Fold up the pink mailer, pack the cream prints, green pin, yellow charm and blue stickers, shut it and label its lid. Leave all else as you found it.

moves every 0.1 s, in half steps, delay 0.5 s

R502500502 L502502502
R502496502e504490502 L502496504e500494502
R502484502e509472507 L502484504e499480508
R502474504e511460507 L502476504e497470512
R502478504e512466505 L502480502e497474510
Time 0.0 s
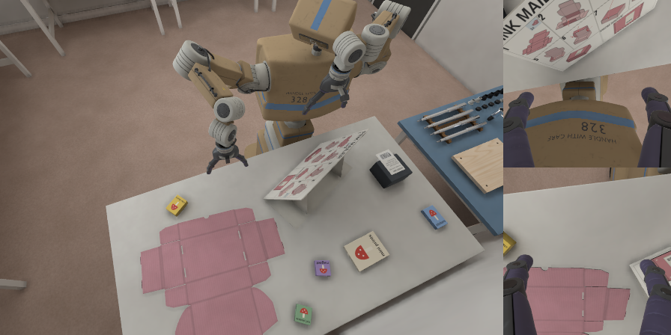C561 R482714368500600500597500523126t500426646i500574647e458631416 L570669405500600500403500476126t500575646i500426647e615617453

Re508480503
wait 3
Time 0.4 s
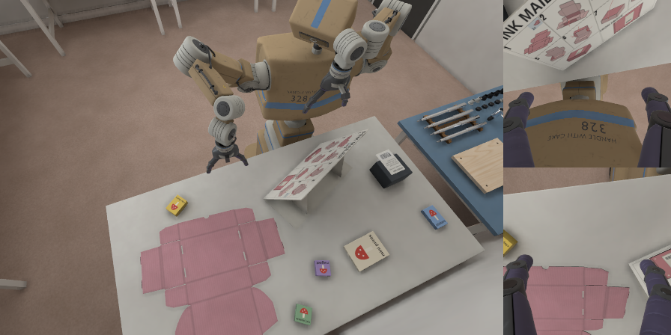C561 R483712368500600500597500523126t500426646i500574647e459629417 L570666406500600500403500476126t500575646i500426647e615616454

hold
B500499500
B500495501
B500489501
B500484502
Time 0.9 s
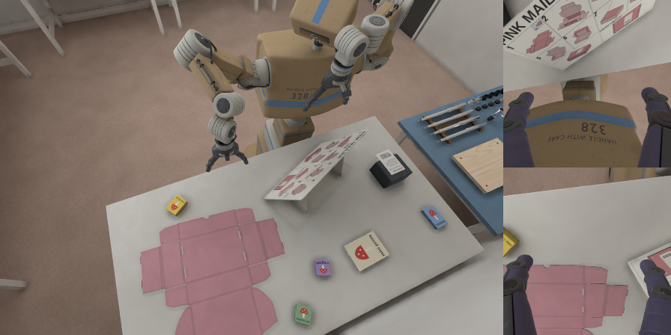C561 R482710368500600500597500523126t500426646i500574647e461624418 L570665405500600500403500476126t500575646i500426647e614612455

B499479503
B499474503
B499469503
B499464504
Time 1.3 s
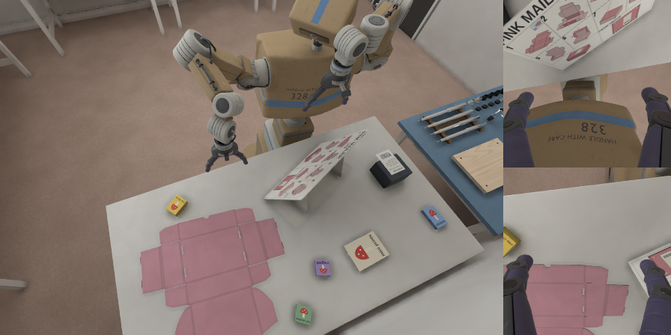C561 R481710368500600500597500524126t500426646i500574647e460624417 L569665405500600500403500476126t500575646i500426647e613612455

B499459505
B499454505
B499452506
B499449506
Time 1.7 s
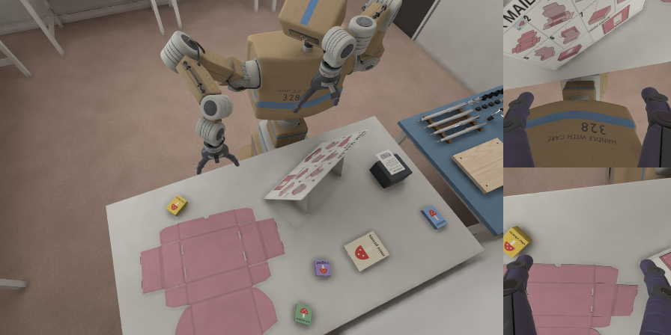C561 R472710365500600500597500524126t500426646i500574647e452624415 L559665403500600500403500475126t500575646i500426647e605612453

B499444506
B499441507
B499440507
R502500502 B499437507
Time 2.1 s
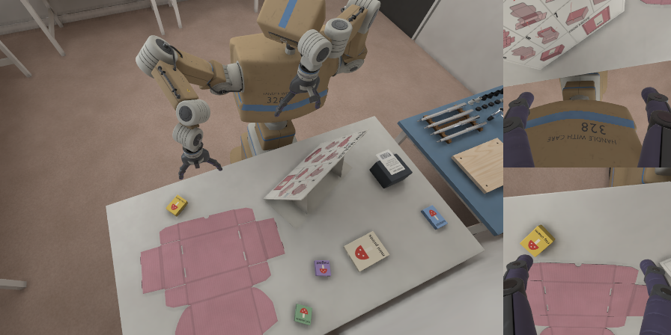C561 R456710360500600500597500526126t500426646i500574647e435624409 L542665399500600500403500474126t500575646i500426647e588612450

B499435508
B499436508
B499435508
B499435508
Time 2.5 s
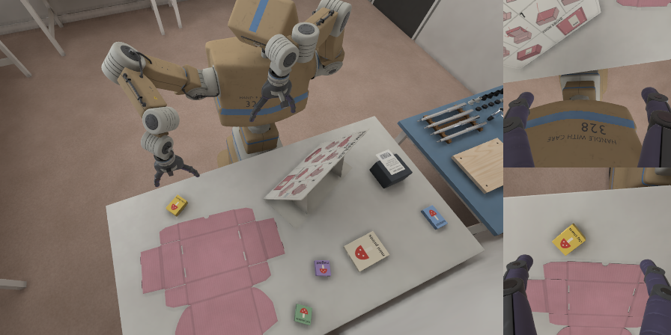C561 R434710352500600500596500528126t500426646i500574647e413624401 L520665393500600500404500472126t500575646i500426647e565612445

B499433508
B498435507
B498436507
B499437507
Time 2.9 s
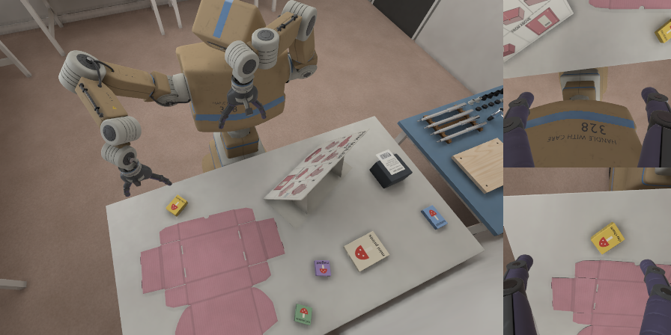C561 R409710342500600500595500530126t500426646i500574647e388624391 L494665385500600500405500470126t500575646i500426647e539612439

B499441507
B499442507
B499445507
B499449506
